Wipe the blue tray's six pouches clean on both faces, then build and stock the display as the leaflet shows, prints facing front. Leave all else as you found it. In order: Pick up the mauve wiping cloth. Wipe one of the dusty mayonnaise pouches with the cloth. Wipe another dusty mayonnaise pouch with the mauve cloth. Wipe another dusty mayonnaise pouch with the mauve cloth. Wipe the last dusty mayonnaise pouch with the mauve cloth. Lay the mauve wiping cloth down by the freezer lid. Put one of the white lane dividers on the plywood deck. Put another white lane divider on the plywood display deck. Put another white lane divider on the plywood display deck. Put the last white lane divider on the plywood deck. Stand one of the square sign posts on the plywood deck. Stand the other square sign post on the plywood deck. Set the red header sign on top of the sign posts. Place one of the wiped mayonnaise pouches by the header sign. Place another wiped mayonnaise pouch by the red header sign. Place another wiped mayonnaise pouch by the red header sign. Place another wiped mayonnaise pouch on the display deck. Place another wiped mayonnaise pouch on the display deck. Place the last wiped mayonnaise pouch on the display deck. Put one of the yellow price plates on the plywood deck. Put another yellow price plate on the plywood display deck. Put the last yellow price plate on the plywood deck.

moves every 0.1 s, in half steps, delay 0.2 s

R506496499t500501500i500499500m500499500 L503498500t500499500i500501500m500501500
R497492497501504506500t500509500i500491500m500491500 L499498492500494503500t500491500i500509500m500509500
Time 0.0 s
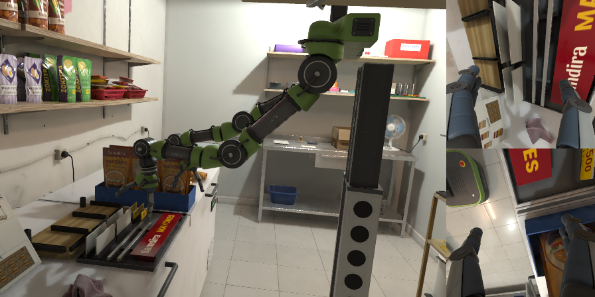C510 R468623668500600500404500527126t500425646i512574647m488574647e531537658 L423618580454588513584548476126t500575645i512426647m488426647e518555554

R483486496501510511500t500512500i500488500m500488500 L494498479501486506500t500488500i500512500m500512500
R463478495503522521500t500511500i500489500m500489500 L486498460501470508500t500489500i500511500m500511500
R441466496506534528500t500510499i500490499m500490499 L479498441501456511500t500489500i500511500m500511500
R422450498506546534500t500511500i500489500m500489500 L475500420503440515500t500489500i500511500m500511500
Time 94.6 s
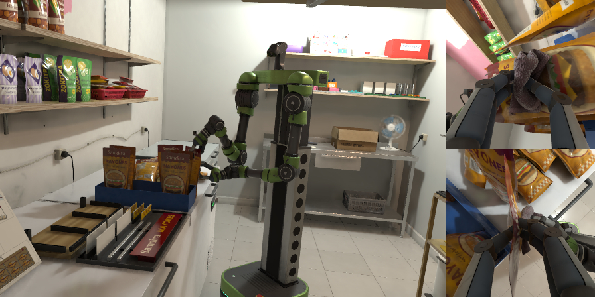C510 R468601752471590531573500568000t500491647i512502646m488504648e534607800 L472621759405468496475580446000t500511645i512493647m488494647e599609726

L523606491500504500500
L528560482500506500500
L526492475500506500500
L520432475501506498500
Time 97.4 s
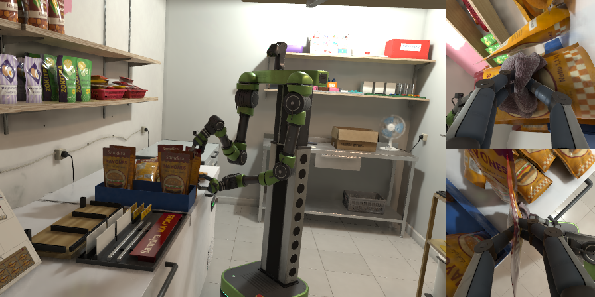C510 R468601752471590531573500568000t500491647i512502646m488504648e534607800 L472640759406467496474580446001t500511645i512493647m488494647e596608728

L506384484
L492368491500500500500
L481394505500496500500
L476440517500494500500
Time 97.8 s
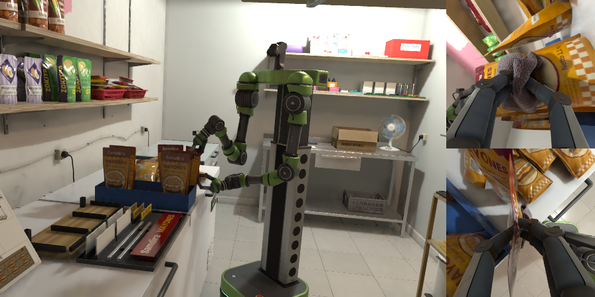C510 R468601752471590531573500568000t500491647i512502646m488504648e534607800 L474629755405468499473580447000t500511645i512493647m488495647e604609723

L478510523499494502500
L487570523499494502500
L499616517
L511632506500500500500
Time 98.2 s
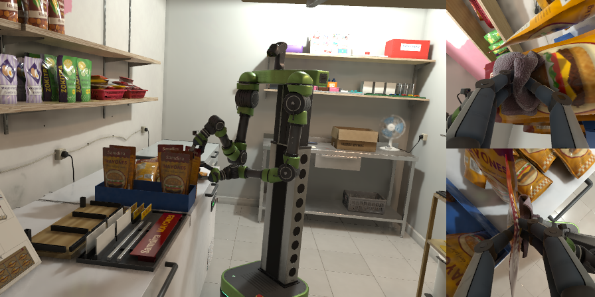C510 R468601752471590531573500568000t500491647i512502646m488504648e534607800 L471621758405468496475580446001t500511645i512493647m488494647e600609726

L517606496
L521564494500504500500
L532524508
L547498528500502497500
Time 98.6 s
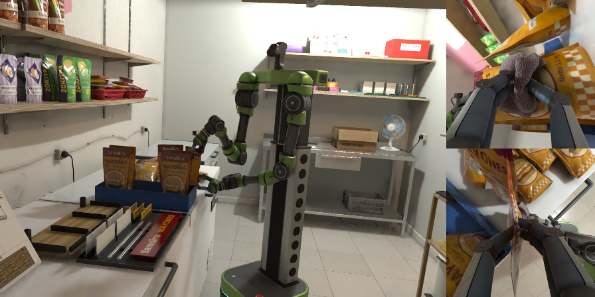C510 R468601752471590531573500568000t500491647i512501646m488504648e534607800 L472640758406467496474580446001t500511645i512493647m488494647e596608728

L569478536502498491500
L584468530504492480500
L593466504507484467500
L590466479509478458500
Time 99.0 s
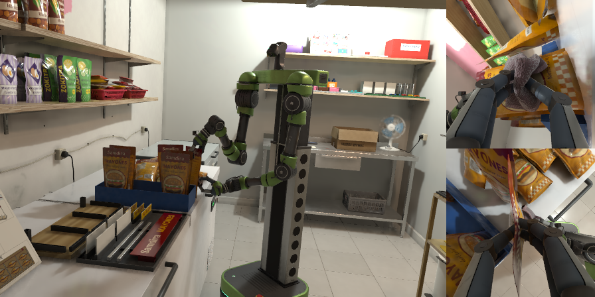C510 R468601752471590531573500568000t500491647i512501646m488505648e534607800 L480639762405470496477581447000t500511645i512493647m488495647e602609725

L587468460511476452500
L582470454512476451500
L571474460510480456500
L557480469508484465500
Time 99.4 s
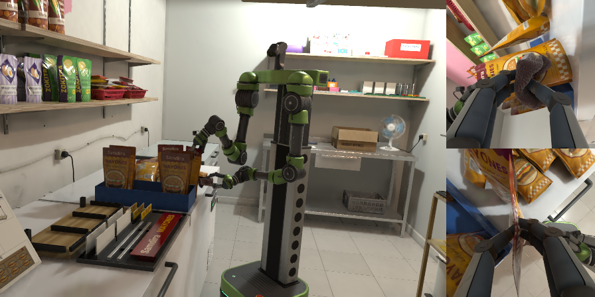C510 R468601752471590531573500568000t500491647i512501646m488505648e534607800 L494635758402494483503587450001t500512645i512493647m488495647e610608717

L537488481504488480500
L518494491500494490500
L507496498
hold
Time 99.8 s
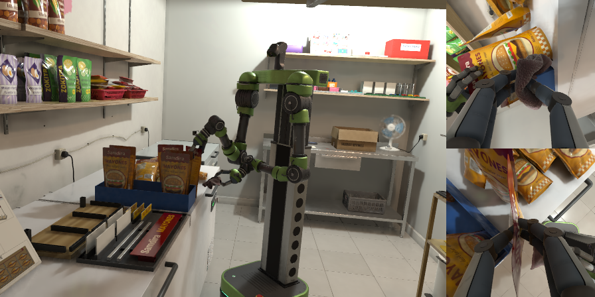C510 R468601752471590531573500568000t500491647i512502646m488505648e534607800 L503632753404513475524586455001t500512645i512494647m488495647e613608714

hold
hold
hold
hold
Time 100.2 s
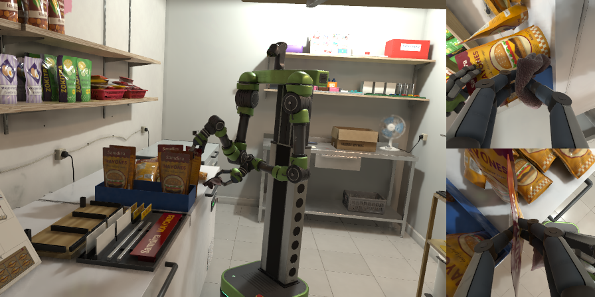C510 R468601752471590531573500568000t500491647i512502646m488505648e534607800 L503632753404514475524586455001t500512645i512494647m488495647e613608714

hold
hold
hold
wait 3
R504476501
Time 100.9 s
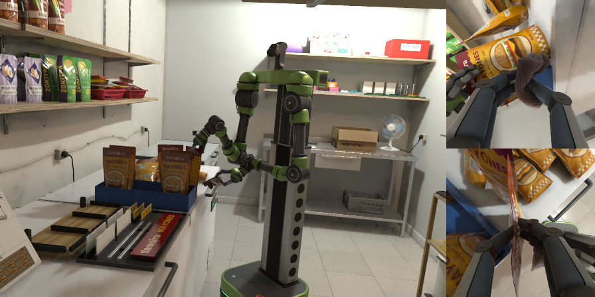C510 R468601752471590531573500568000t500491647i512502646m488505648e534607800 L503632753404514475524586455001t500512645i512494647m488495647e613608714

R504460501
R503448500
R503446500
R503460500
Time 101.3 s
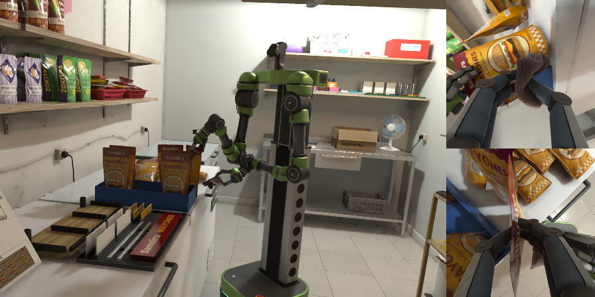C510 R468597752471590531573499568000t500491647i512502646m488505648e532606798 L503632753404514475524586455001t500512645i512494647m488495647e613608714

hold
hold
hold
hold
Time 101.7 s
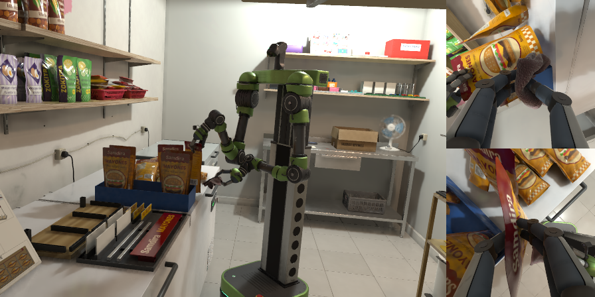C510 R468593752471590531573499568000t500491647i512502646m488505648e530606795 L503632753404514475524586455001t500512645i512494647m488495647e613608714

hold
hold
hold
hold
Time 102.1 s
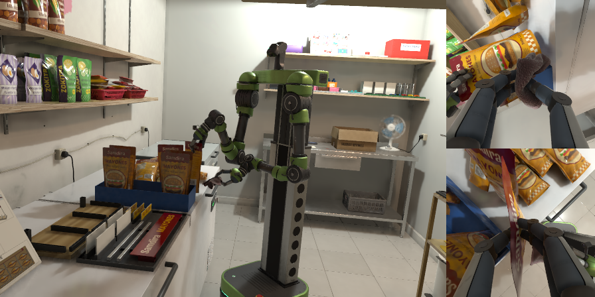C510 R468593752471590532573499568000t500491647i512502646m488505648e530606795 L503632753404514475524586455001t500512645i512494647m488495647e613608714

hold
hold
hold
hold
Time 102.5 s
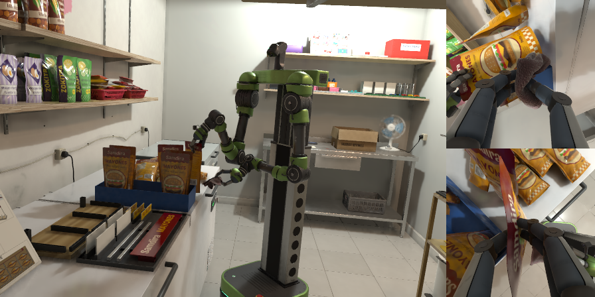C510 R468593752471590532573499568000t500491647i512502646m488505648e530606795 L503632753404514475524586455001t500512645i512494647m488495647e613608714

hold
hold
hold
R501492496497498500500
